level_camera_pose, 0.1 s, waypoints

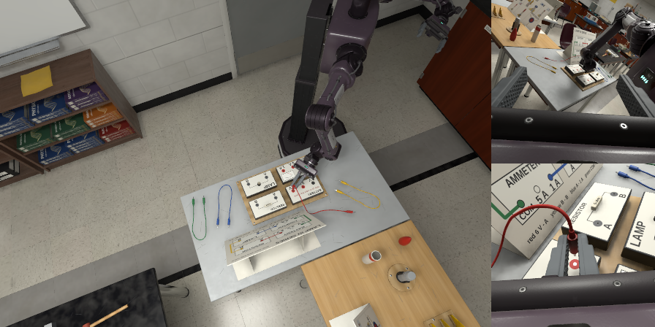R 128 1338 507, -58 41 -70, -77 0 64, 11. L 769 1046 1087, -52 7 -85, -79 -43 44, 110. Base. Camera 1437, -7 90 43, 100 8 0
R532835377442541430423500564011 L692762522448507415421457544110 B500500500

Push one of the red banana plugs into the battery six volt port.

R532836377441539429423500564000 B499500500
